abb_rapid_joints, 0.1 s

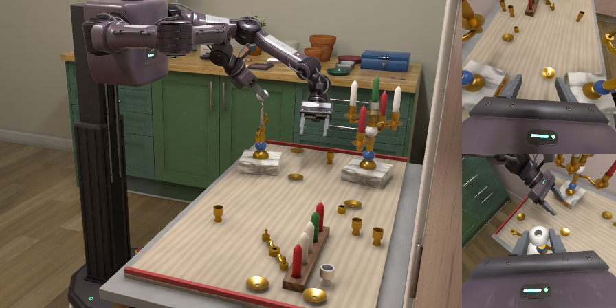R joints 95 19 -95 113 -56 -33 -43, 484 110 284, 55 44 -71, 62 -78 0, 41. L joints 84 31 -115 49 -27 52 -128, 663 150 151, 9 -75 -66, -99 -12 0, 70. Torso joints 759. Base. Camera 1027 -1627 729, -33 88 -34, 93 36 1
T_ROB_R: MoveAbsJ [95.2,19.1,-95.4,112.7,-55.8,-32.7,-43.0], vmax, fine, tool0;
T_ROB_R: g_MoveTo 40.9;
T_ROB_L: MoveAbsJ [83.9,30.9,-114.6,49.2,-27.5,52.0,-128.5], vmax, fine, tool0;
T_ROB_L: g_MoveTo 69.7;
Set_torso [759.5];
Set_base [0.0,0.0,0.0];

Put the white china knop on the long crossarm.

T_ROB_R: MoveAbsJ [94.8,19.1,-95.7,112.6,-55.3,-33.1,-43.4], vmax, fine, tool0;
T_ROB_R: g_MoveTo 32.0;
Set_base [0.1,0.0,0.0];
